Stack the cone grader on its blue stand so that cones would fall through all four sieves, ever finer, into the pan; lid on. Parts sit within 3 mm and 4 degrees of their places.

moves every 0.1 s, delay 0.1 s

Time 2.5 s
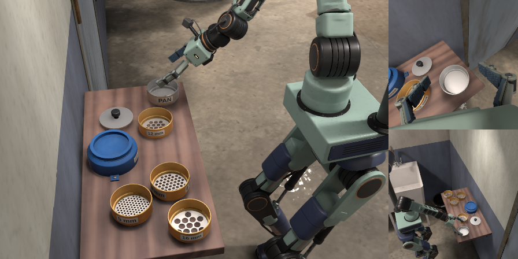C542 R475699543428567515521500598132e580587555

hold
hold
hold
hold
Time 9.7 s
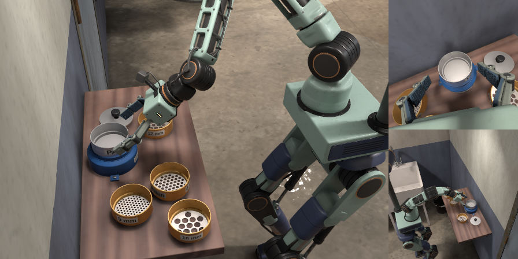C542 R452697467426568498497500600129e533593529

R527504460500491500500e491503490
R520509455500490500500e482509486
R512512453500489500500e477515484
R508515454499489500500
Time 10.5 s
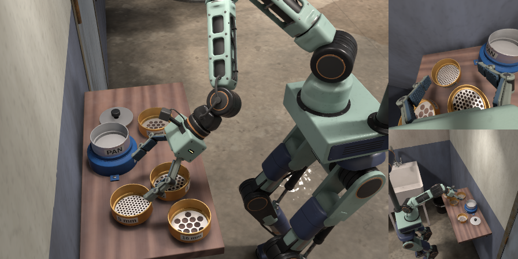C542 R467704432429566475466500594129e521601516

R500503489
hold
hold
hold
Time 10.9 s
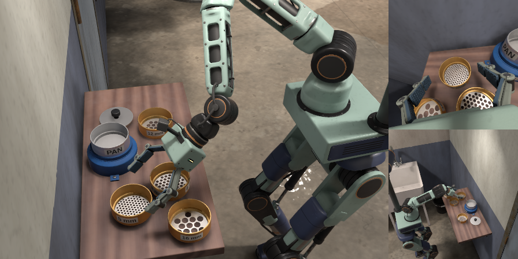C542 R467706426431566470460500592129e518604515

R494509499
R489517496
R487519495
R489516496
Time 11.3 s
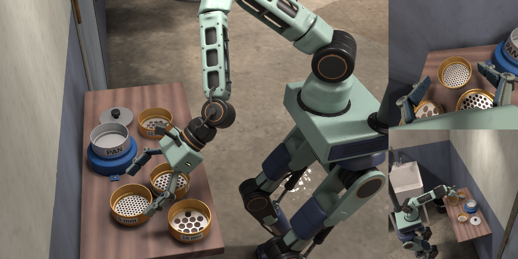C542 R464710425431566470460500592129e516608514

R491512497
R493510498500500500460
R497506499500500500460
R499503499500500500460
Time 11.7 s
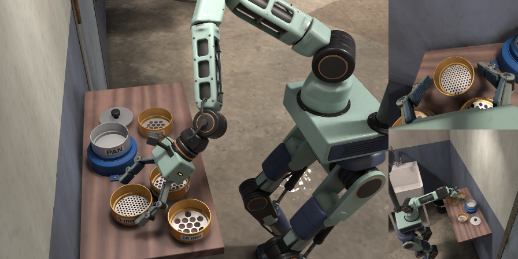C542 R460716424431566470460500592127e512613512

R499500500500500500460
R500500500500500500460
R500500500500500500490e499502503
R500500500500500500490
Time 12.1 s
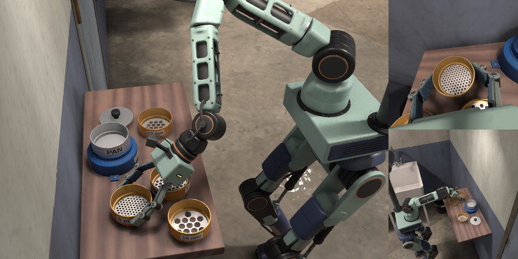C542 R460717423431566470460500592104e512614512

R500500500500500500490
R500500500
hold
hold
R497489502
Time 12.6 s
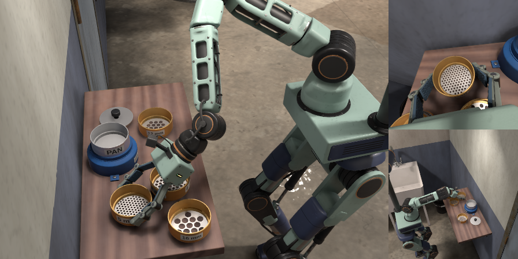C542 R460716423431566470460500592103e511614513

R494477506500501500500
R489465513500502500500
R486460520500502500500e527467513
R485457526500503500500e531466516
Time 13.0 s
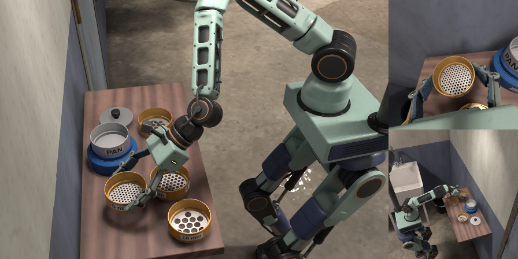C542 R456705427431566471462500592103e517606515

R487458531500503500500
R489464536500503500500
R490470541500503501500
R489480546500503501500e530483517
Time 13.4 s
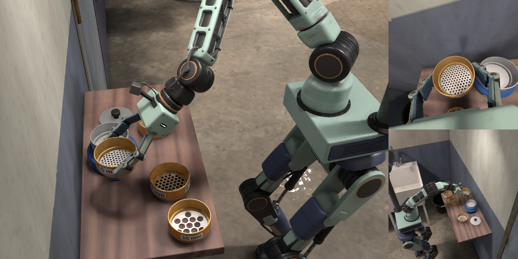C542 R450688442430566474466501594103e532591521

R487490548501503500500e522492519
R485500546501503500500e512500519
R485507542
R488509532
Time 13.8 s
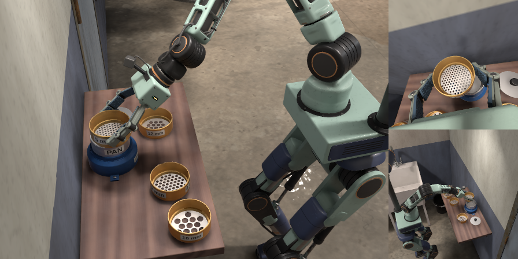C542 R444685462429566477470500595103e542586529

R492509522500501500500
R497506510
R499501502
hold
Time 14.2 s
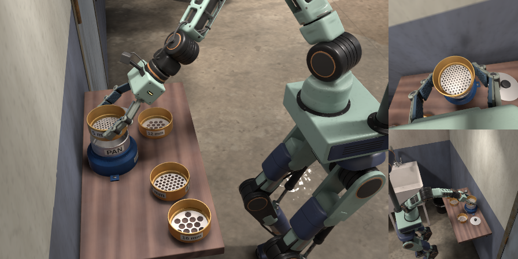C542 R441689470428566477470500595103e542590535

hold
R500505500
R499510499
R499511499499500500500
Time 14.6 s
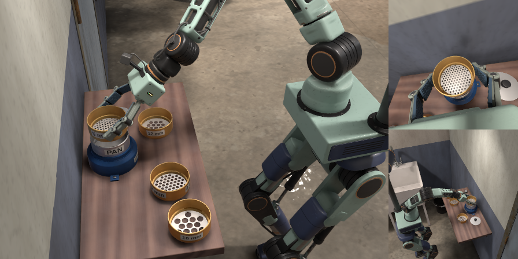C542 R441690470428566478470500596103e541590535

R500509500
R501507501
R500507500
R500507500
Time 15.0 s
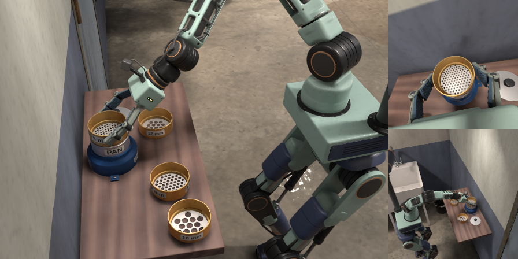C542 R441694469428566477470501596103e538594538

R500505500
hold
hold
R500502500500500500526
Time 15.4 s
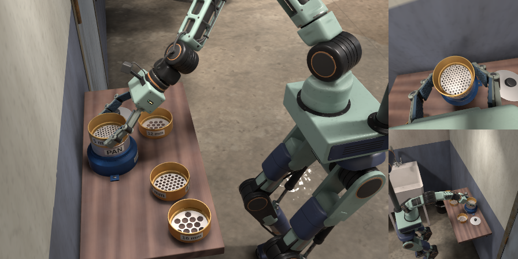C542 R441695469428566477470501595103e537596539

hold
hold
hold
hold
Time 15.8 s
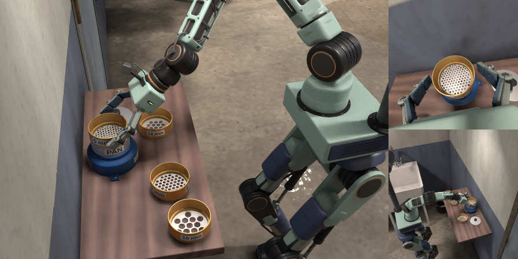C542 R441696469428566477470501595130e536597539

hold
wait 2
R509496504500499500500
R519494507500498500500
R530497508500496500500
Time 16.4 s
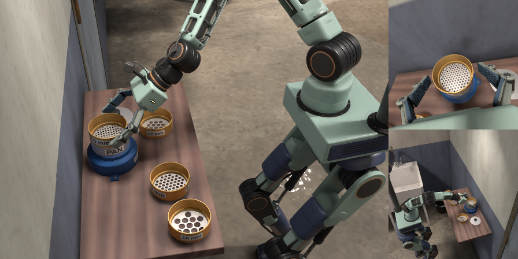C542 R443695471428566477469500595129e538595540

R539505507500494500500
R543510499500491499500
R542513488500488499500
R539514476501485499500e504513518
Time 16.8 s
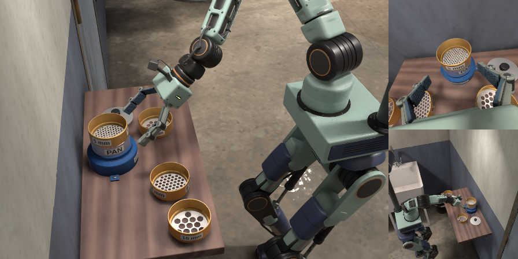C542 R460697472432566469459500591129e547594548

R535513469501485499497e495519517
R529511463500485499500e487517508
R525510460500485499496e482513498
R522510461500486499500e480515497
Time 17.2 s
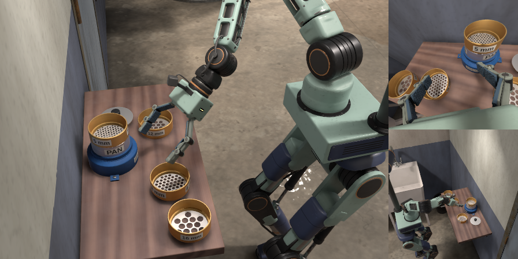C542 R475702458441567455440500580125e546601554

R519509465500488499497e480516497
R514507474500491499500e485511496
R510505482500493499500e490505495
R505502492
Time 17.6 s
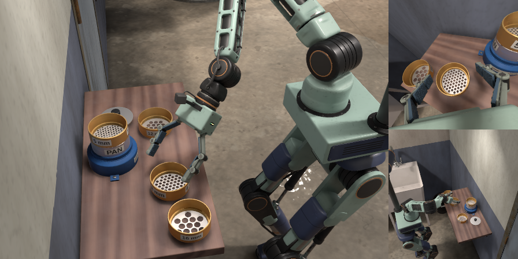C542 R483706444450568447427500569121e537607552

R501500498500499500500
hold
R500500500
R500502500
R500508500
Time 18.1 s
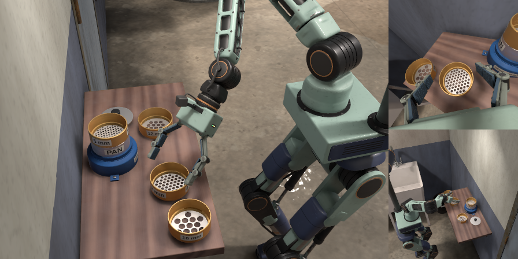C542 R484706443451568446426500567121e536607551

R499515500e490524509
R498518500e488532512
R499516499e490525510
R499513499e492518504
